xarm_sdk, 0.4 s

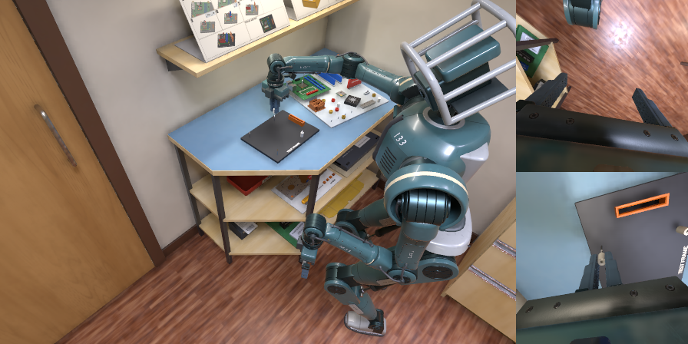R 568 -304 877, 0 0 -100, -90 44 0, 12. L 290 229 670, 0 0 -100, 0 100 0, 110. Base. Camera 274 792 1697, 22 -65 -73, -95 -31 -2
right.set_servo_cartesian([567.6, -304.4, 876.7, -180.0, 0.0, -116.1])
right.set_gripper_position(90)
left.set_servo_cartesian([290.2, 229.2, 669.6, 180.0, 0.0, 180.0])
left.set_gripper_position(850)
base.move(0.0, 0.0, 0.0)

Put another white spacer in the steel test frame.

right.set_servo_cartesian([568.0, -305.5, 869.3, -180.0, 0.0, -116.0])
right.set_gripper_position(51)
left.set_servo_cartesian([290.1, 229.1, 669.6, 180.0, 0.0, 180.0])
